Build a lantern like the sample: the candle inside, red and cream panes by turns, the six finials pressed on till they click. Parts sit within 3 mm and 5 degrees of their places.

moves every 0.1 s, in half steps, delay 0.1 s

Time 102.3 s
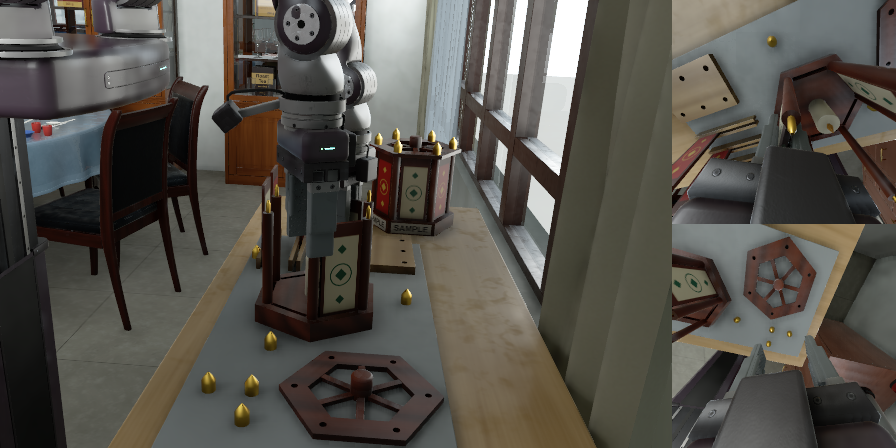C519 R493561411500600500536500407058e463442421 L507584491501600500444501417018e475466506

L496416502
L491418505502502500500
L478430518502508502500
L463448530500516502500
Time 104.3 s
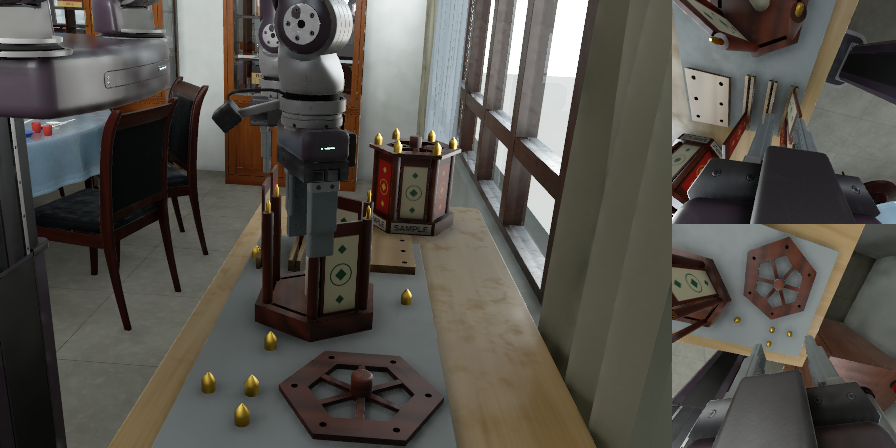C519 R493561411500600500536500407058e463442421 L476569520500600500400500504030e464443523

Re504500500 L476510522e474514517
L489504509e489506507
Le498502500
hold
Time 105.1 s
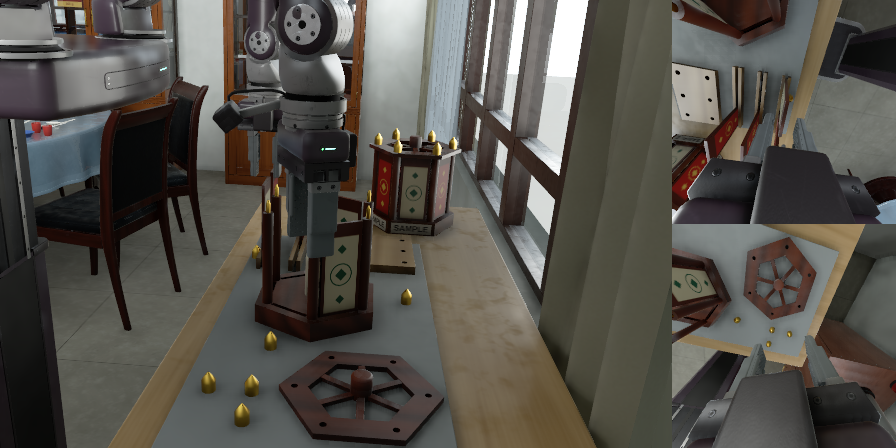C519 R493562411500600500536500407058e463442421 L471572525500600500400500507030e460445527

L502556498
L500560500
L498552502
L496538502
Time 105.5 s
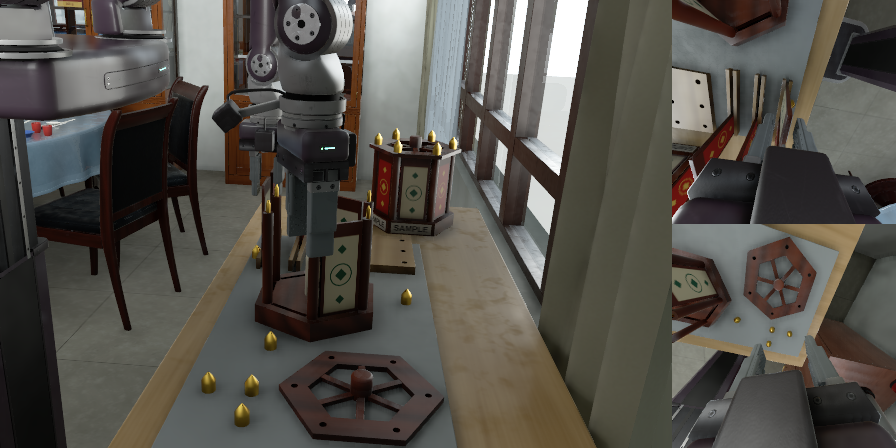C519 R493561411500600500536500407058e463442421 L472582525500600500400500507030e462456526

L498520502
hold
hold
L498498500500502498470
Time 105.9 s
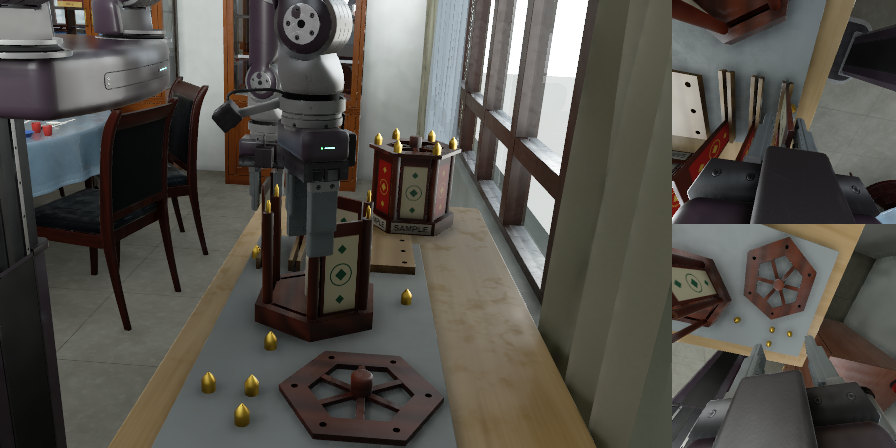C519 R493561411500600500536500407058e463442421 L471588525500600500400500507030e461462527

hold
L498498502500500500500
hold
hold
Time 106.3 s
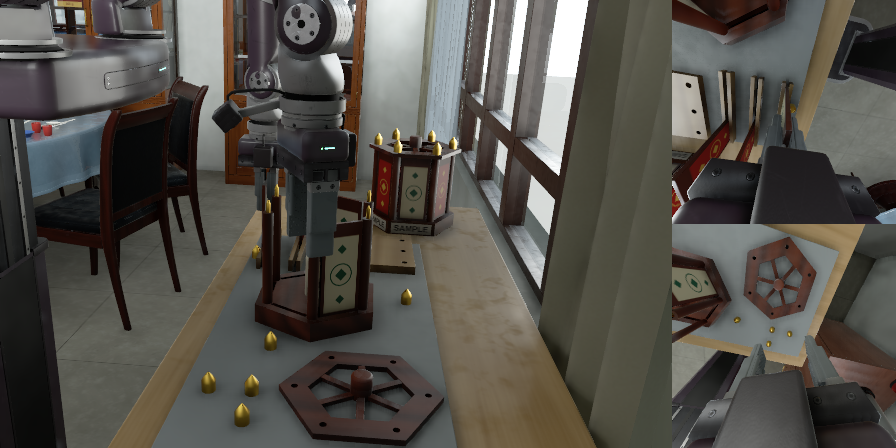C519 R493561411500600500536500407058e463442421 L471588525500600500400500507009e460462527

L500498500
hold
hold
hold
L498476500
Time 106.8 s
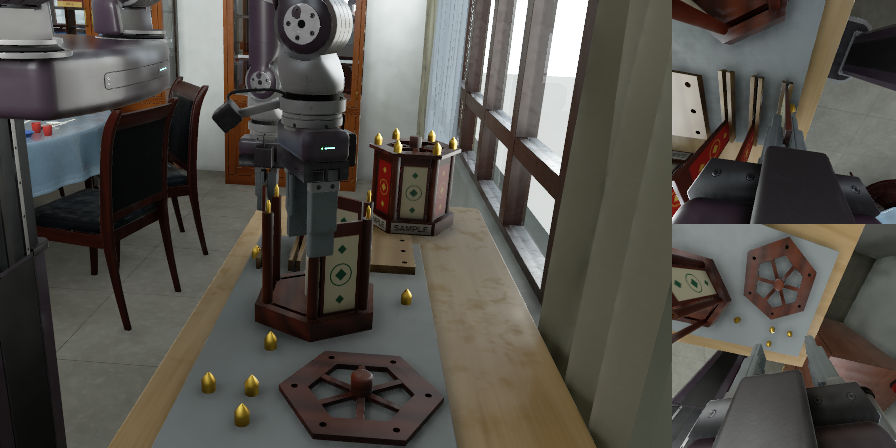C519 R493561411500600500536500407058e463442421 L471588525500600500400500507009e461462527

Re500500500 L498456498e506456499
Re500502500 L497450488e509450489
Re498502500 L497456472e507456475
Re496502500 L494464443e508464449
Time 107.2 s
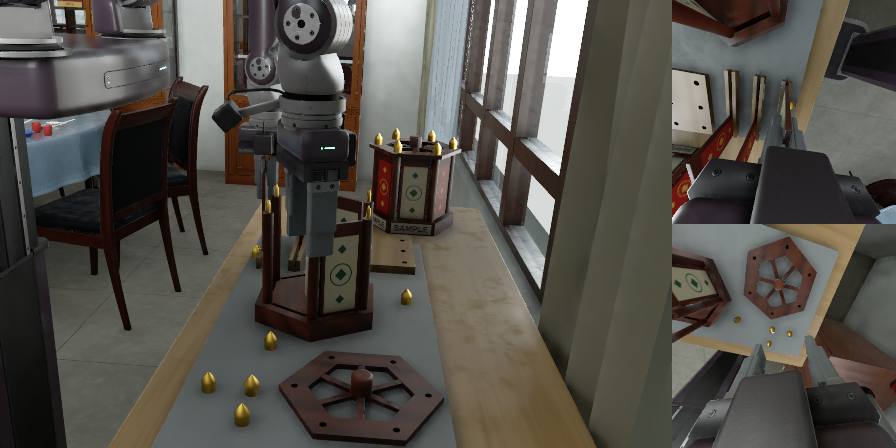C519 R493561411500600500536500407058e463442421 L471581524500600500400500507009e461455526

Re496502500 L489470414498500500500e512470423
Re496502500 L485476398e512476407
L485482394500500500500
L487490394
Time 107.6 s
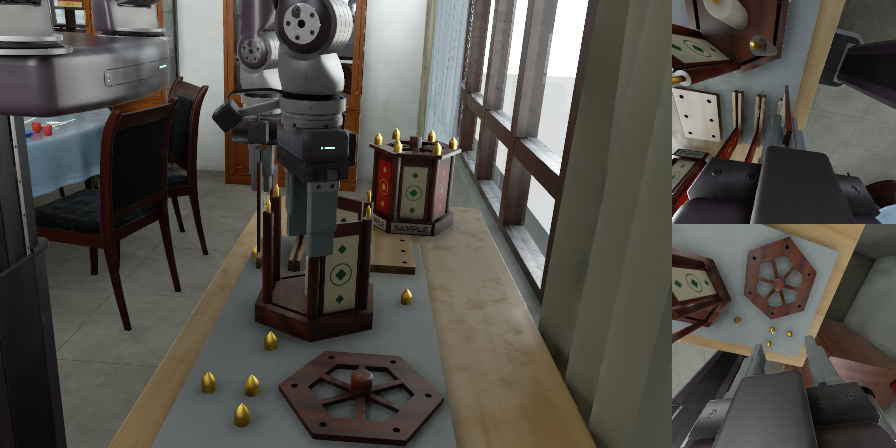C519 R493561412500600500536500407058e463442421 L470574508501600500400501507009e460448512

L493496395
L511504401
L527514414
L534524441
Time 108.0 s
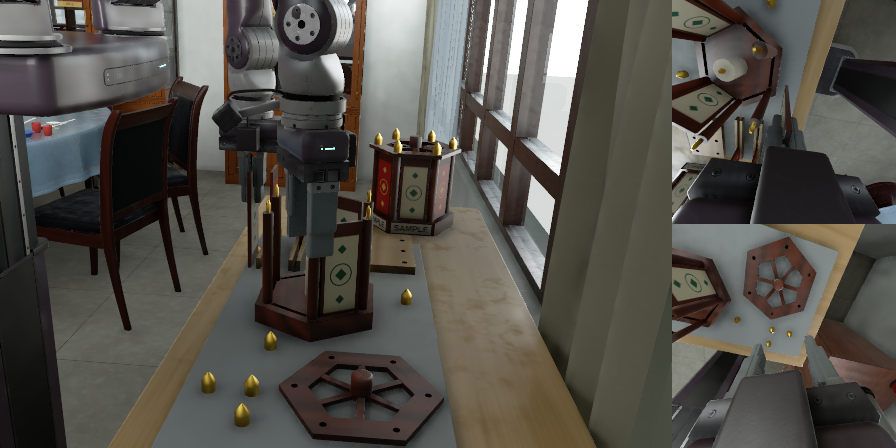C519 R493561411500600500536500407058e463442421 L470573486501600501400501507009e456448497

L532528465
L520522486
L506512497
L498504502498500498500
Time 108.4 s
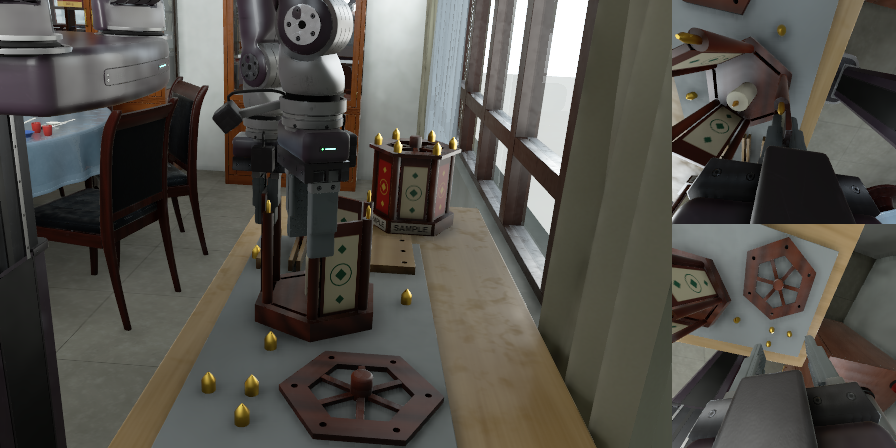C519 R493562411500600500536500407058e463442421 L476578477500600500400500507009e459455492

L496500502
hold
hold
hold
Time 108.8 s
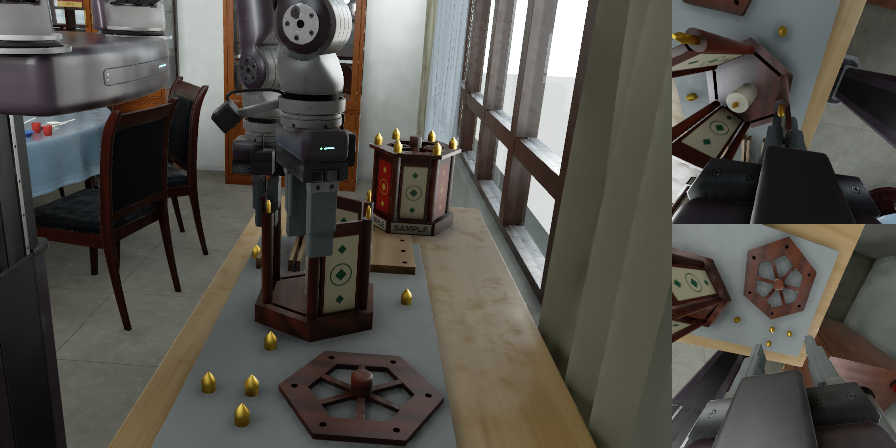C519 R493561411500600500536500407058e462442421 L476579477501600499400501507009e459455492

L500500502500500502500
L504500502502500504500
L508500501501500506500
L508502501501500508500
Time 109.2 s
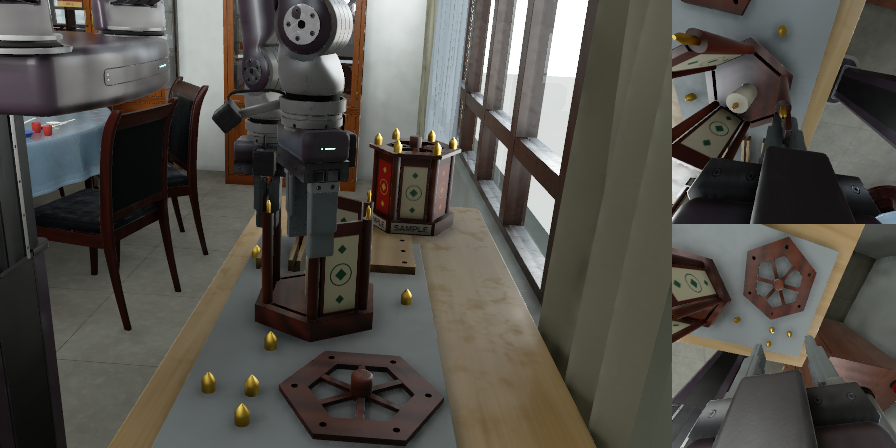C519 R493562411500600500536500407058e463442421 L477579477500600500400500507009e459456492

L508502501501500508500
L506500499503500506500
L506500499503500506500
L506500499503500506500
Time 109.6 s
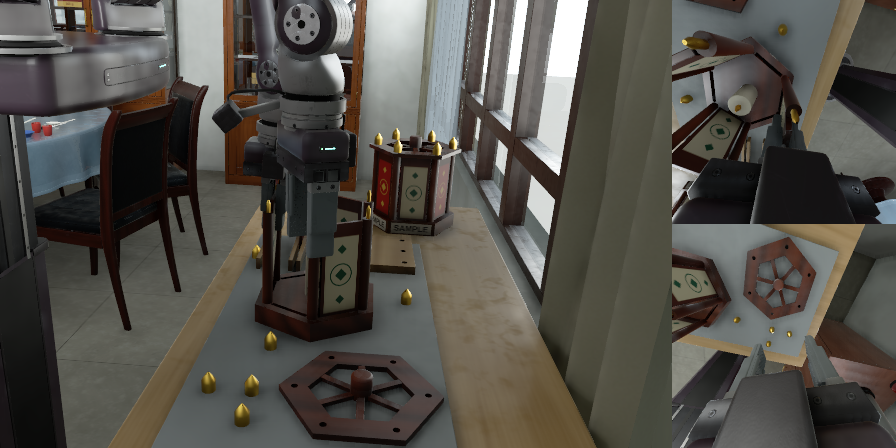C519 R493562411500600500536500407058e463442421 L479580476494600502400494507009e462458492

L504502500
L500504500502500500500
L500504500
L502502500502500500500
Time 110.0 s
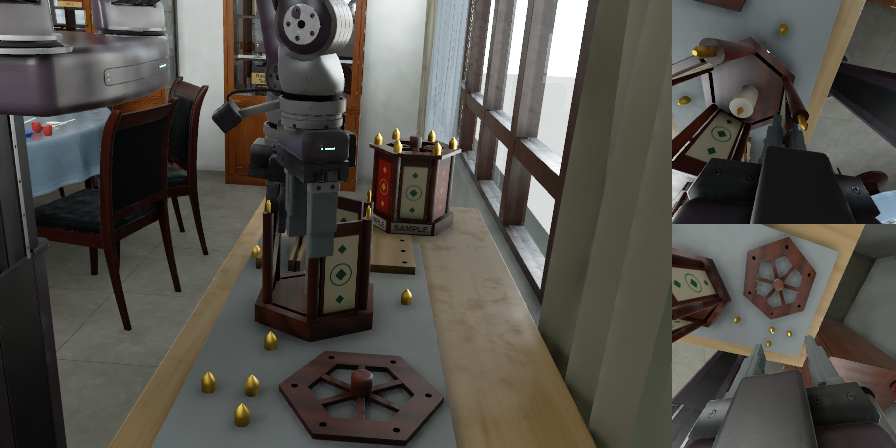C519 R493562411500600500536500407058e462442421 L480580476491600504401491507009e463460492

L504502500
L506502499
L508502499
L506502499
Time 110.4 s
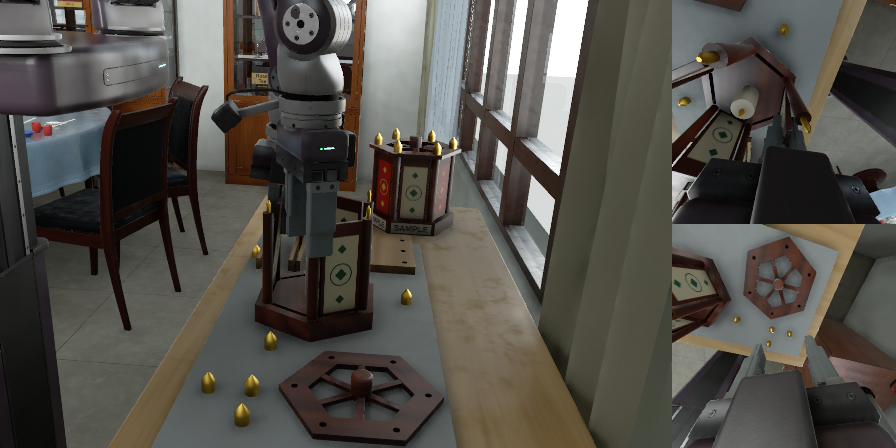C519 R493561411500600500536500407058e463442421 L481580475490599505401490507009e463460491

L502500498
L498500498498500496500
L496502500497500494500
L496504504495500493500
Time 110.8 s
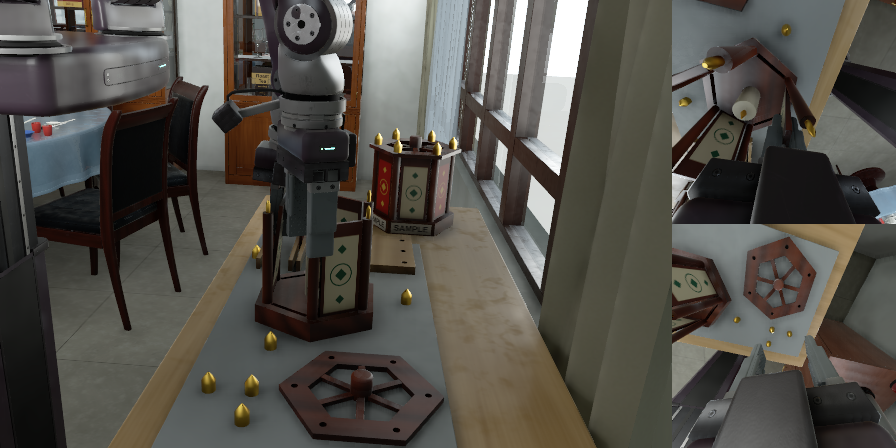C519 R493561411500600500536500407058e463442421 L481581475490599505401490507009e463461491

L495504506493500493500
L493504505
L493504505497500494500
L491504507497500494500
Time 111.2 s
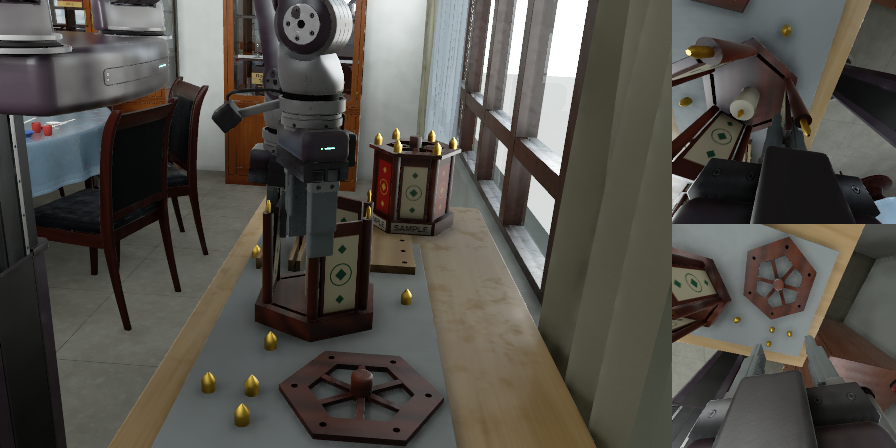C519 R493561411500600500536500407058e463442421 L480582476493600502400493507009e463461492

L491504505497500494500
L491506505499500494500
L492508503499500494500
L492506503499500494510
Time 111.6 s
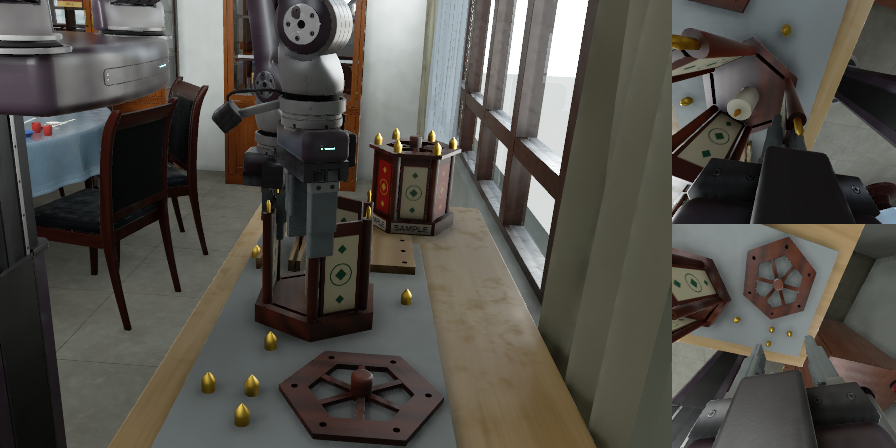C519 R493562411500600500536500407058e463442421 L479583476498600500400498507009e462461491

L494502501498500498509
hold
L498500502500500500500
hold
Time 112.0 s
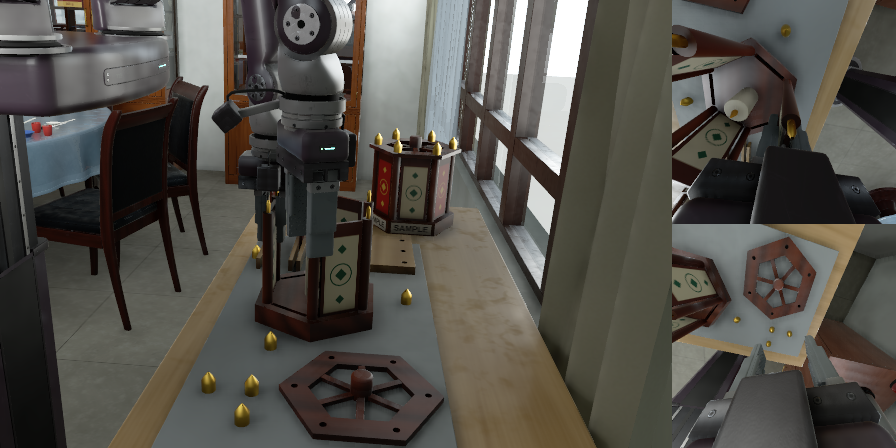C519 R493561411500600500536500407058e463442421 L478584476500600499400500507018e461461491

L498498504
hold
hold
hold
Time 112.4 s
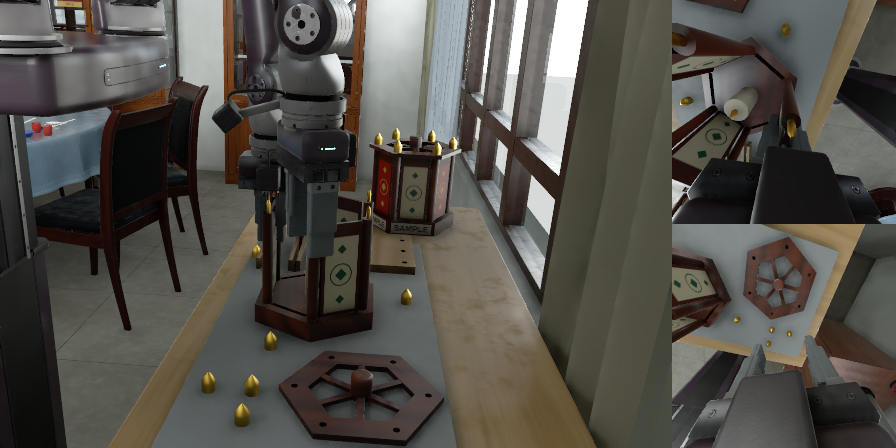C519 R493562411500600500536500407058e463442421 L478584476500600500400500507018e461461491

hold
hold
hold
L498466502
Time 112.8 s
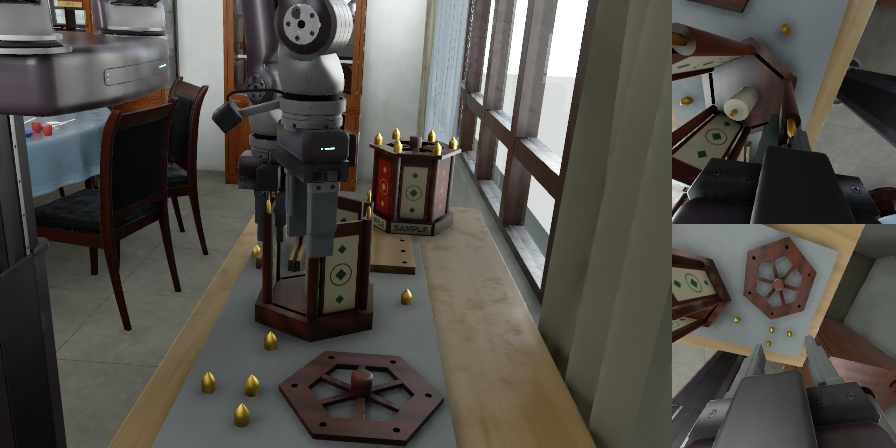C519 R493562411500600500536500407058e463442421 L478584476500600500400500507018e461461491

L498434502
L498416504
L497418510
L496430534
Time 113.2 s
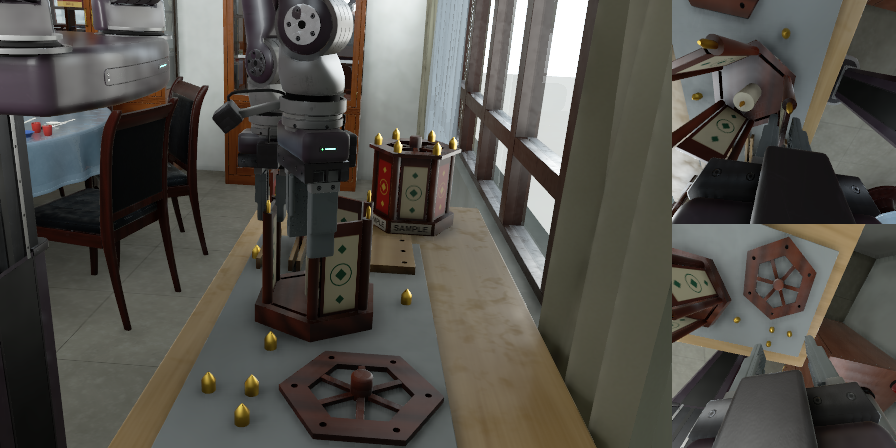C519 R493562411500600500536500407058e463442421 L478574477501600499400501507018e458452494

L495446564
L494468592502500502500
L492486610502500502512
L487502617
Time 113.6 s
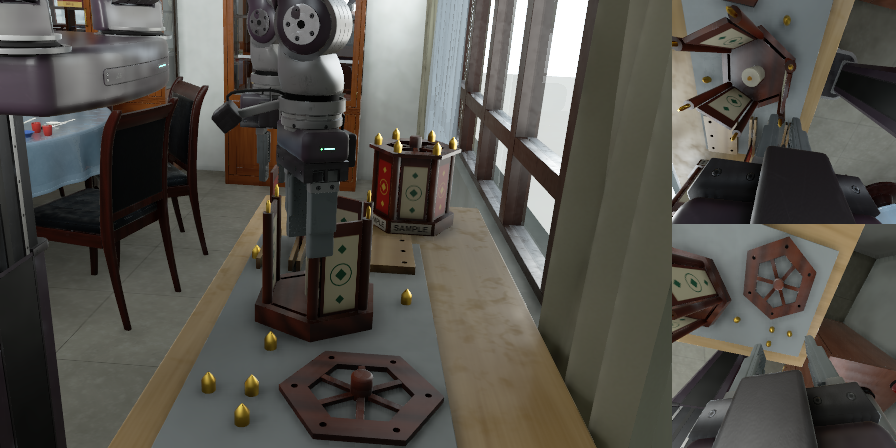C519 R493562411500600500536500407058e463442421 L478563488500600499400500507018e456441503

L485512617
L485518617
L485520617
L483518617e511516582
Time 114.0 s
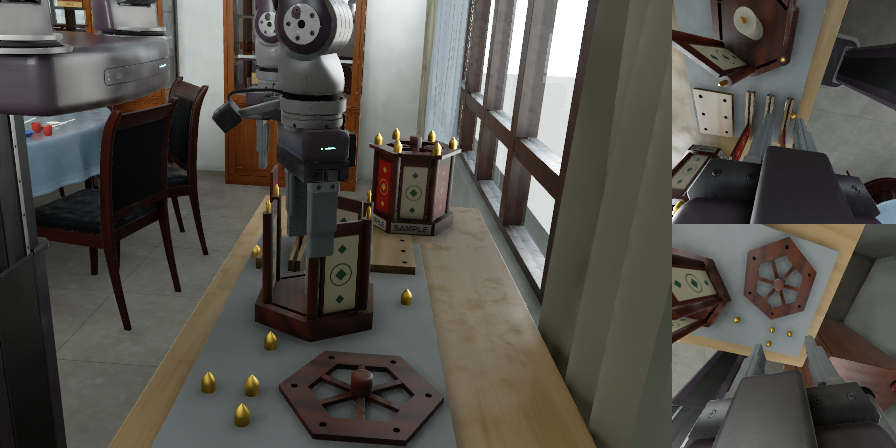C519 R493561411500600500536500407058e463442421 L476565511500600499400500507030e460440517

Re498504502 L483518617e499516586
Re502502500 L484516613e487518587
L487514607e489514583
L489512587e495512570
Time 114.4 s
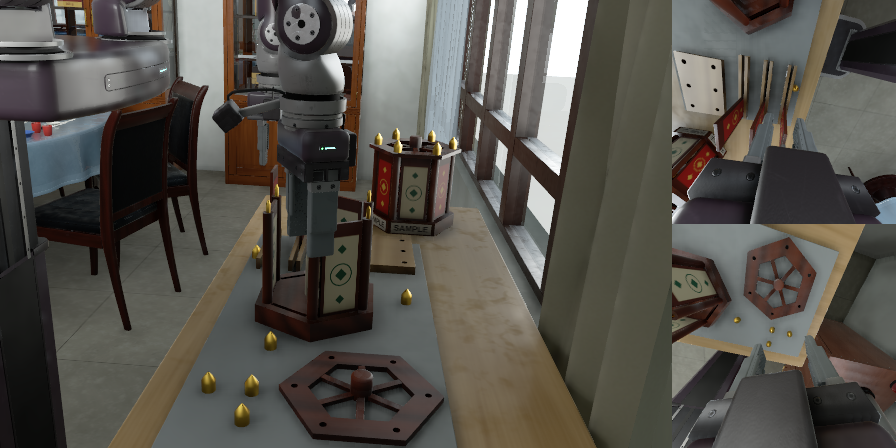C519 R493561411500600500536500407058e462442422 L474569535500600500400500507030e461443535

L493512564e497510550
L496508536e495508528
L499504514e495504510
L500500502500500498500e494500499
